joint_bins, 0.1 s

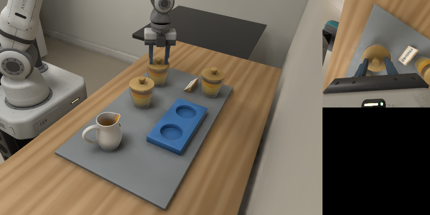R joints -41 19 106 0 56 96, 429 322 916, 0 0 -100, 82 58 0, 46. Torso joints 379. Camera 856 -452 1394, -36 69 -62, 86 50 6

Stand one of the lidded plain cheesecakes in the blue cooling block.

128 127 128 128 129 128 161 128
